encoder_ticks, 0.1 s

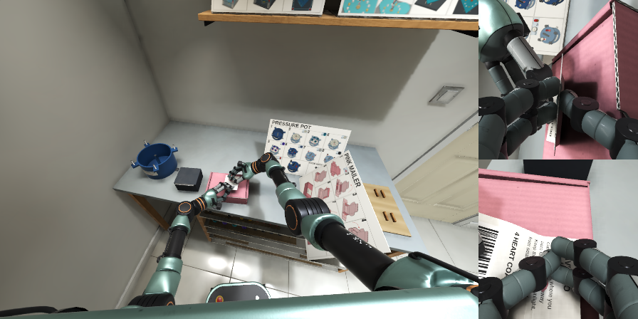R joints 40 -7 34 48 -67 -12, 630 12 887, 15 76 -63, 99 -8 14, 0, tips 0 -6 145, 12 2 146, -12 0 144. L joints 1 -5 77 75 -48 -76, 554 24 897, 61 -75 -26, -38 2 -93, 0, tips 0 7 145, 12 -5 146, -12 -6 146. Torso joints 821. Base. Head -3 48. Camera 130 -4 1581, 67 -3 -74, -5 -100 0
2507,1970,2437,2591,1282,1911,0,0,-6,145,12,2,146,-12,0,144,2064,1990,2921,2902,1497,1180,0,0,7,145,12,-5,146,-12,-6,146,821,0,0,2048,2015,2595

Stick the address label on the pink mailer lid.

2532,1973,2362,2607,1311,1875,1,0,-6,144,12,2,146,-12,2,145,2069,1990,2915,2902,1497,1180,0,0,-2,141,12,2,143,-12,0,143,820,0,0,2048,2015,2595
